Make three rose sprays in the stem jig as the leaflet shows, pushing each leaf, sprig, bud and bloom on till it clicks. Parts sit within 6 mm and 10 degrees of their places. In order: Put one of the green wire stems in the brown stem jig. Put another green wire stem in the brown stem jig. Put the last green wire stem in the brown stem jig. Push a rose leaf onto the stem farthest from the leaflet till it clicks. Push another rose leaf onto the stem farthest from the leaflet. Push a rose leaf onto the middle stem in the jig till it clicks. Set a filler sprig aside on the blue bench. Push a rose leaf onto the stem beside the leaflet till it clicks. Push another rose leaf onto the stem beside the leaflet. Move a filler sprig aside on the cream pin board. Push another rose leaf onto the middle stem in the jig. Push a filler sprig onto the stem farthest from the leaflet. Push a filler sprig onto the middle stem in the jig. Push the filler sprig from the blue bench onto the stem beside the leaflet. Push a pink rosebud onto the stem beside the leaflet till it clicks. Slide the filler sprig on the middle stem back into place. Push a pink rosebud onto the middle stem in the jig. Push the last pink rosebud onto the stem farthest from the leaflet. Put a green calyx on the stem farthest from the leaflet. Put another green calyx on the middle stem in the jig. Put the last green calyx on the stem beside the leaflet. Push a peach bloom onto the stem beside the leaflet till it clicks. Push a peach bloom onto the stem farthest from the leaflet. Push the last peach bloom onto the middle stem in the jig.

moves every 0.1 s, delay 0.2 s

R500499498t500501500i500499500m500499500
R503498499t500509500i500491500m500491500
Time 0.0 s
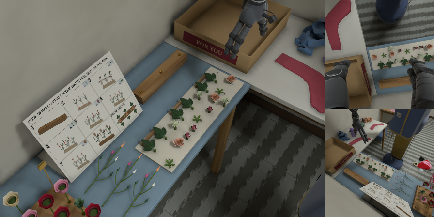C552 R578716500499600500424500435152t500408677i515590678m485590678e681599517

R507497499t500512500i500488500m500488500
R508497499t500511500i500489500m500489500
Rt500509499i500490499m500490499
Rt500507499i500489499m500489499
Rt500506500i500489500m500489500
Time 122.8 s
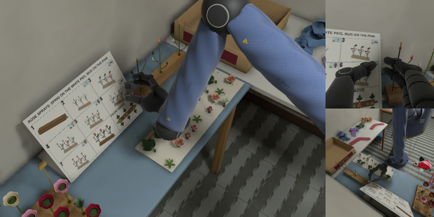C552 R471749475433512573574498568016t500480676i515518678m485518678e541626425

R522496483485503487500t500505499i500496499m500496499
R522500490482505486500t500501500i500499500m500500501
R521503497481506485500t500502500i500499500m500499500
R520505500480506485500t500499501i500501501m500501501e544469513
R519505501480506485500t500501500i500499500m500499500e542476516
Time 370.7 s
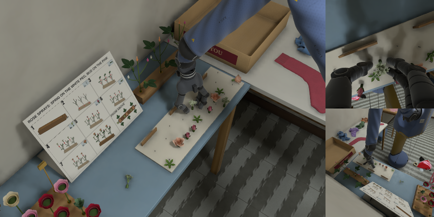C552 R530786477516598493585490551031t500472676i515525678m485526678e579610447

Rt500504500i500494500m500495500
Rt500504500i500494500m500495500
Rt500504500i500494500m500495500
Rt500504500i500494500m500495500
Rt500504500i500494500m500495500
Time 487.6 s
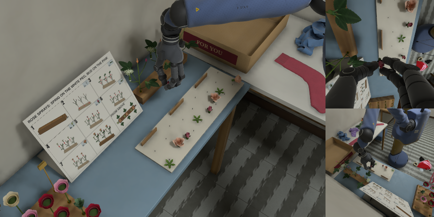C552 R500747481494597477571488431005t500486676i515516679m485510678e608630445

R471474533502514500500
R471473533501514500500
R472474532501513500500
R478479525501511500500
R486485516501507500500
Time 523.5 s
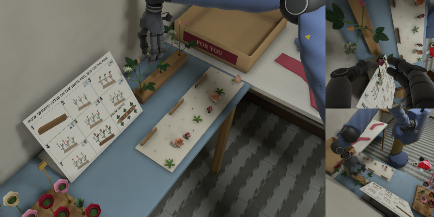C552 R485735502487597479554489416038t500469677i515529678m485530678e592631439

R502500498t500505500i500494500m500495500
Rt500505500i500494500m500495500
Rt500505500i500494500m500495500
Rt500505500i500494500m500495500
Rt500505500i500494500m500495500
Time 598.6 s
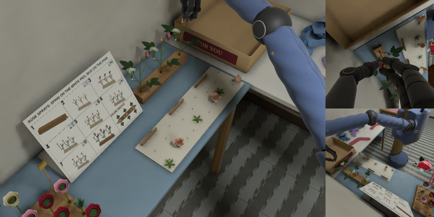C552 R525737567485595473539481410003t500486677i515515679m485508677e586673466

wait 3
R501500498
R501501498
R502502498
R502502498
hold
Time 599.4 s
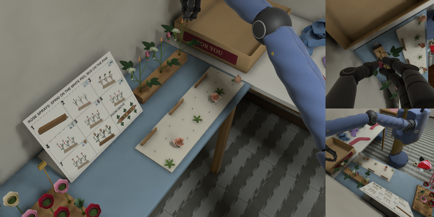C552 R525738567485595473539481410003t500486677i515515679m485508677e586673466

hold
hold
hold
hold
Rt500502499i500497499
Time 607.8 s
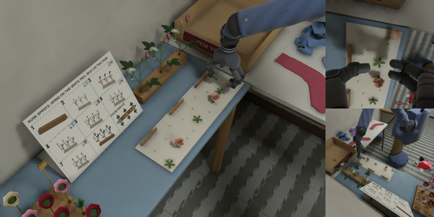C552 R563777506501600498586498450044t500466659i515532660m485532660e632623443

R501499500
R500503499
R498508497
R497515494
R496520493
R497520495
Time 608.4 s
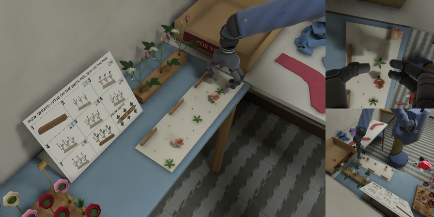C552 R563780505501600498586498450044t500466659i515532660m485532660e631624445

R499517497
R500514497
R501512498
R501508499501501500500
R501505499
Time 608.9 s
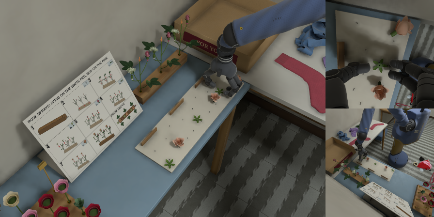C552 R561790503502600498586497450044t500466659i515532660m485532660e628629449

R500502499
hold
hold
R501498499t500506500i500495500m500495500
R501495499
Ri500495500m500495500
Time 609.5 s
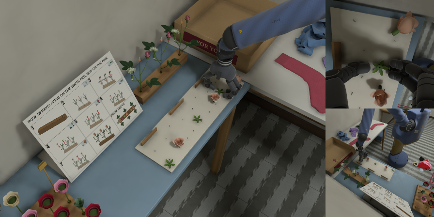C552 R561792503501600499586498449044t500466658i515532660m485532660e628630450

Rt500503500i500495500m500495500
Rt500502500i500495500m500495500
Rt500502500i500495500m500495500
Rt500503500i500495500m500495500
Rt500503500i500495500m500495500
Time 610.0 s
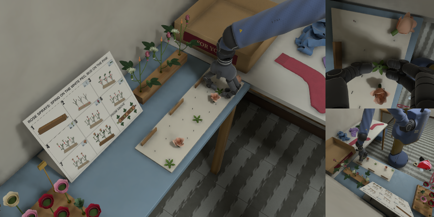C552 R562791503502600498586498449029t500473659i515525660m485524660e628629450

Rt500504500i500495500m500495500
Rt500504500i500495500m500495500
Rt500504500i500495500m500495500
Rt500504500i500495500m500495500
Rt500504500i500495500m500495500
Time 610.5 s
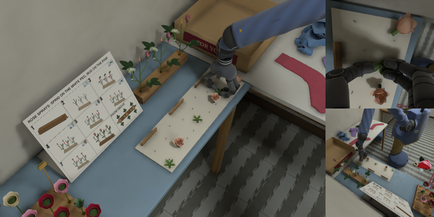C552 R562791503502600498586498449017t500478659i515517660m485517660e628629450

Rt500505500i500499500m500499500
Rt500506499
Ri500500499
Rt500507498m500500499
hold
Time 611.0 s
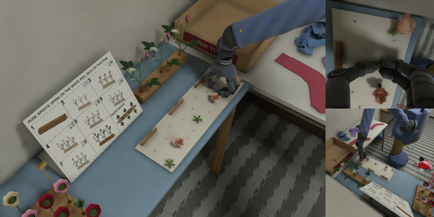C552 R561791503502600498586498449012t500481660i515516661m485516661e628629450

Rt500507498
R501499499i500499499
R501498499
R501496499t500507498
R501492499i500499499m500498499
R501488499m500498499
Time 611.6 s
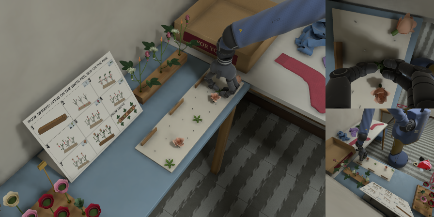C552 R561791503502600498586498449012t500484661i515518661m485518661e628629449

R500484500t500507497m500498499
R500482500m500498499
R500484499t500502497i500498499
R501489499t500503496i500497498m500496498
R501494500
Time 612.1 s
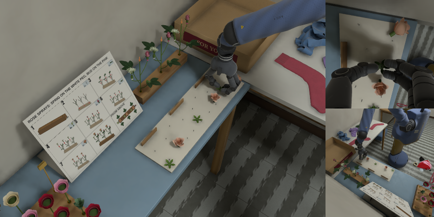C552 R561784503502600498586498449012t500485661i515520661m485519661e630625446

hold
Rm500497499
hold
hold
R496491503
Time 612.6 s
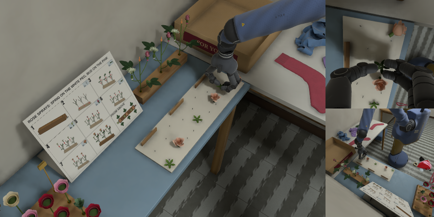C552 R561782504502600498586498449012t500484661i515519660m485518660e630625445

R491482509
R485470517
R480461523
R476456525
R475455526
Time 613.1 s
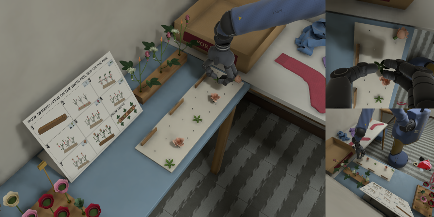C552 R554769511502600498586498449012t500484661i515519660m485518660e626623443

R475456526
R476458526
R475460527
R475461527
R474463528
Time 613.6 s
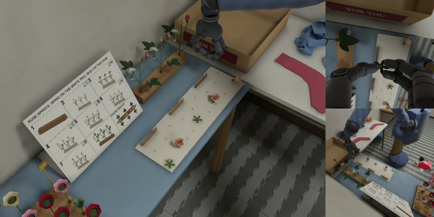C552 R542749524502600498586497449012t500484661i515519660m485518660e614622439

R473464529
R471468532
R470472534
R469479536
R470487534
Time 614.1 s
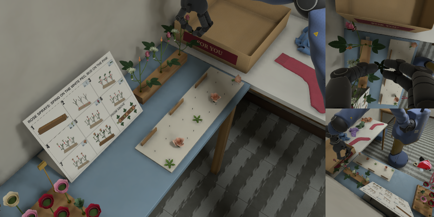C552 R524731542502600498586497449012t500484661i515519660m485518660e595629439

R476495527
R484499519
R494499509
hold
hold
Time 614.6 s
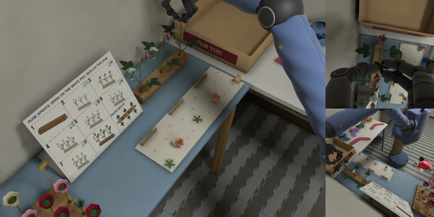C552 R514730552502600498586497449012t500484661i515519660m485518660e580643444

R501498499501500501500
hold
hold
R502499499
hold
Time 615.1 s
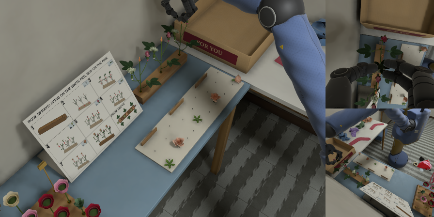C552 R514729552501600499586498449012t500484661i515519660m485518660e581643444

hold
hold
hold
R502498499
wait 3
R504498502
R507499505
R509500507
R509500506
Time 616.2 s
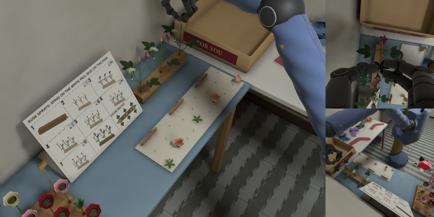C552 R515729554501600499586498449012t500484661i515519660m485518660e582643445

R506501504
R503502501
R501503499
R501504498
R502506499
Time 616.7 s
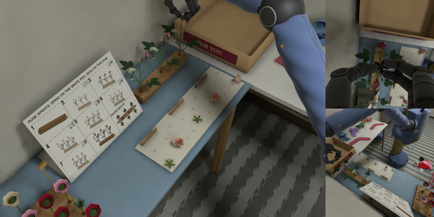C552 R517731556501600498586498449012t500484661i515519660m485518660e583644446

R502507499
R502507499
R501507499
hold
R501500499
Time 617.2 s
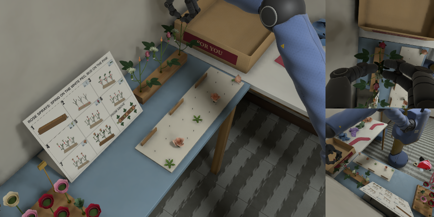C552 R518734555501600499586498449012t500484660i515519659m485517660e583645447

hold
hold
hold
hold
hold
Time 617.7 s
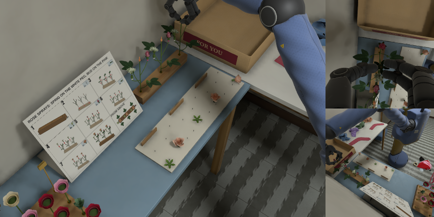C552 R517735556501600499586498449012t500484660i515519659m485517660e583645447

hold
hold
R502499499
R502500499
R501501499
R501501499
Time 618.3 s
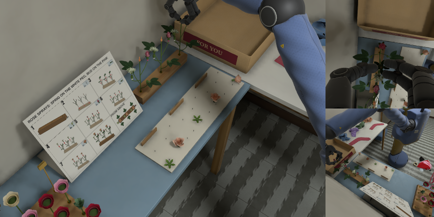C552 R518736556501600499586498449012t500484660i515519659m485517660e583645447

hold
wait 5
Rt500503497i500499500m500500499
Rt500495499i500505501m500506500
Rt500486500i500512501m500513500
Rt500483499i500513500m500514500
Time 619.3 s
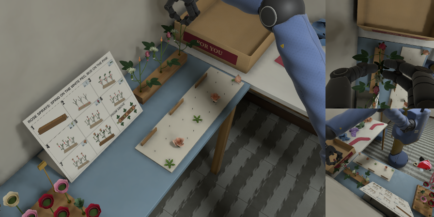C552 R517736556501600499586498449012t500484660i515519659m485518660e583645447

Rt500484499i500510500
Rt500493499m500505500
hold
hold
hold
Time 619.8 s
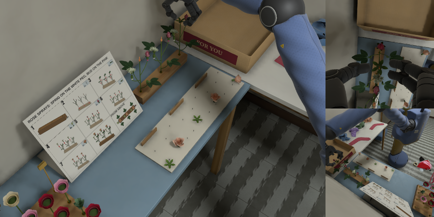C552 R517736556501600499586498449044t500465659i515532660m485532660e583645447

hold
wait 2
R501496499
R501493499
R501485499
R502476498
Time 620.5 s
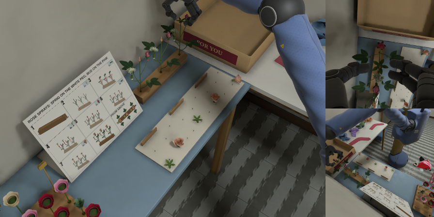C552 R517735556501600499586498449044t500466659i515532660m485532660e583645447

R503472490
R505476479500499500500
R507485466499498500500
R509496457499497500500
R510505452500497500500
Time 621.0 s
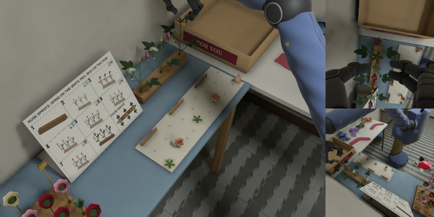C552 R519725548501600498587498450044t500466659i515532660m485532660e587635441

R510511451500497500500
R509515453499497500500
R509519454499497500500
R509522456499497500500
R510524457499497500500e519494501
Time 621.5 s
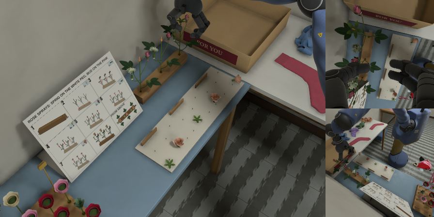C552 R524732523501600499589499455044t500466659i515532660m485532660e601620432

R509525457499497500500e518497504
R509527458499497500500e517500506
R509529459499497500500e521507516
R508531459499497500500e529517529
R508531461499497500500e531526538
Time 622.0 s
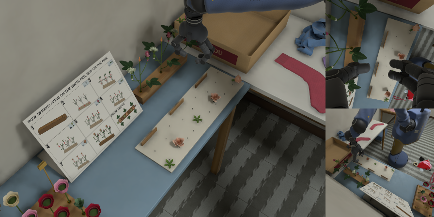C552 R528747501501600499592499460044t500466659i515532660m485532660e615616433

R508532461499497500500e530534542
R508531461500497499500e527538542
R508531461500497499500e516531532
R507531462500497499500
R507531462500497499500
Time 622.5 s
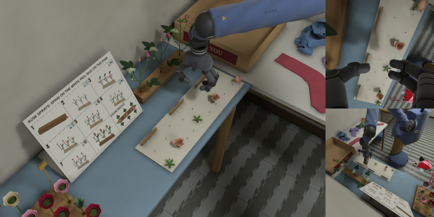C552 R533766479501600499594499466044t500466659i515532660m485532660e631631451

R506526468499497500500
R505520476
R504511486499499500500
hold
hold
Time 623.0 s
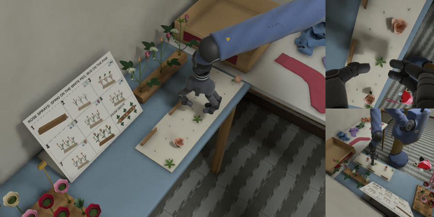C552 R535777467501600498595498469044t500466659i515532660m485532660e632635455

R501498499
hold
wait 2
R501503499500499500500
R501509497500498500500
R500516496500497500500
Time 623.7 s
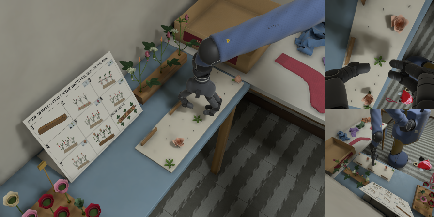C552 R536777466501600498595498470044t500466659i515532660m485532660e632635455

R500520495500497501500
R500521496500497501500
R501517497
R501514498
R501512498
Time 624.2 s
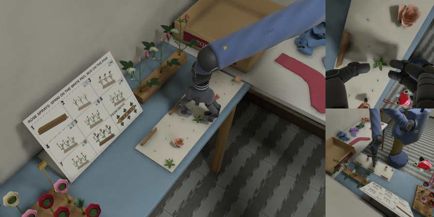C552 R535788465501600498597498474044t500466659i515532660m485532660e628640459

R501509499
R501505499
hold
R502501499
hold
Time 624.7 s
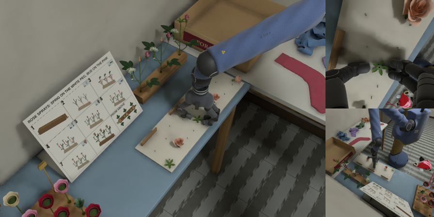C552 R535792465501600498597499474044t500466658i515532660m485532660e627642460

hold
R501497499t500507500i500495500m500495500
R501495499
R501495499t500506500
Rt500503500i500495500m500495500
R501497500m500495500
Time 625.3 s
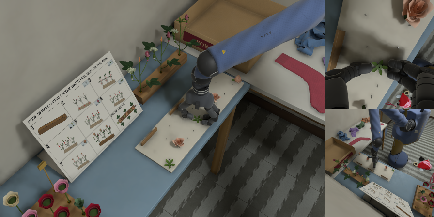C552 R535791465501600498597499474033t500472658i515528660m485528660e627642460

Rt500502500i500496500
Rt500503500i500496500m500495500
Rt500503500i500496500m500495500
Rt500503500i500496500
Rt500504500i500496500m500495500
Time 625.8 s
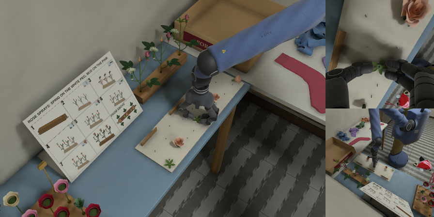C552 R535791465501600498597498474023t500476659i515522660m485520660e627642460

Rt500504500i500496500m500495500
Rt500504500i500496500
Rt500504500i500496500m500495500
Rt500504500i500496500m500495500
Rt500505500i500496501m500501500
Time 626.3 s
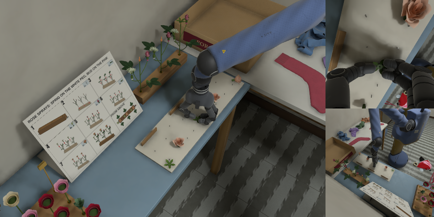C552 R535791465501600498597498474013t500480659i515516660m485515660e627642460

Rt500506499i500501500m500501499
Rt500507499
R501499499t500507498
Rt500506498
Rt500507498m500499499
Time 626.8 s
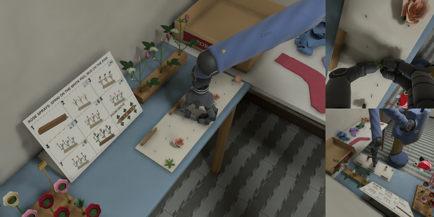C552 R535791465501600498597499474012t500483661i515518661m485518661e627642460

R501497499
R501496499
R501492499t500507497i500499499m500499499
R501488499
R501484499t500502497
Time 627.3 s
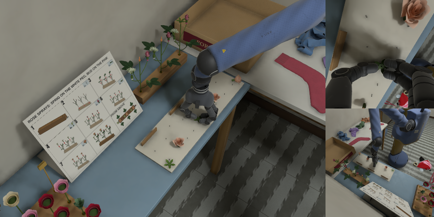C552 R535789465501600498597498474012t500485661i515519661m485520661e628641459

R501483500t500503496i500497498m500496498
R501485500
R501488500i500497499m500497499
hold
hold
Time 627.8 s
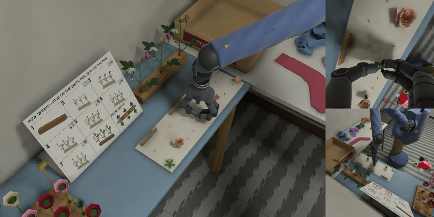C552 R535782465501600498597499474012t500485660i515519660m485520660e630637457

hold
hold
R501498499
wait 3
R498493504
R494485509
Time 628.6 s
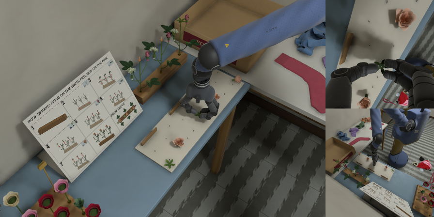C552 R535782465501600498597498474012t500485660i515519660m485520660e630637457

R488474516
R485467522
R482461526
R482460527
R481460527501501500500
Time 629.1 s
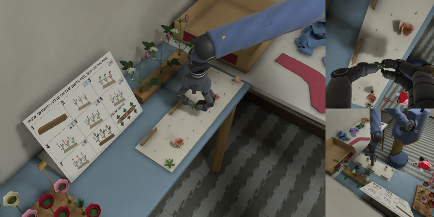C552 R529769474501600498597498474012t500485660i515519660m485520660e627633453

R481461527
R481462527
R481463528
R481464529
R480464530
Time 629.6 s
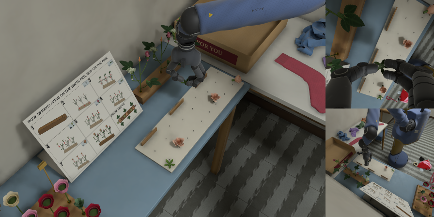C552 R519751487501600498596498473012t500485660i515519660m485520660e617627446

R478466531
R478469532
R477473534
R477478535
R476484536
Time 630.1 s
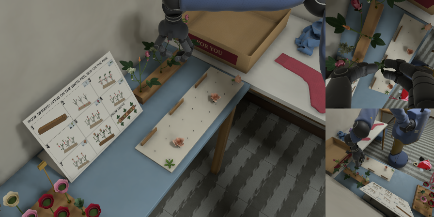C552 R507734503502600498596498473012t500485660i515519660m485520660e598626438

R477490534
R483496527
R489499519
R496499510501501501500
hold
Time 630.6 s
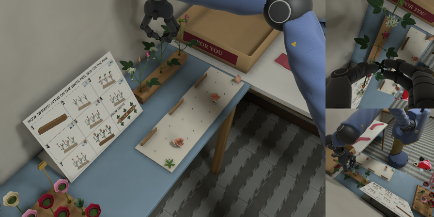C552 R494729520502600498596497474012t500485660i515519660m485520660e578635435

hold
hold
hold
hold
hold
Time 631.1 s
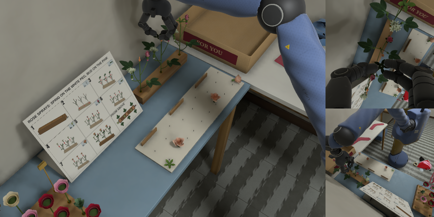C552 R493729522501600498596498473012t500485660i515519660m485520660e578636436

R503499501
R505499505
R507500509
R508501510
R506501507
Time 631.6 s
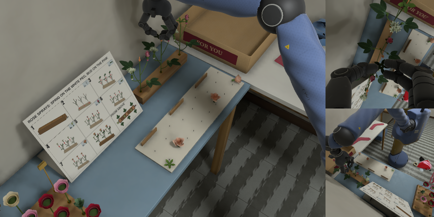C552 R495730524501600498596498473012t500485660i515519660m485520660e578637437

R504501504
R503501501
R502503499
R501504499
R501505499
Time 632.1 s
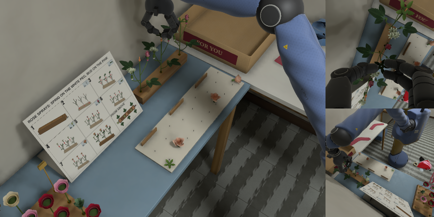C552 R496731526501600498596498473012t500485660i515519660m485520660e578638438

R501505499
R502505498
R502504498
R501502499
R501500499
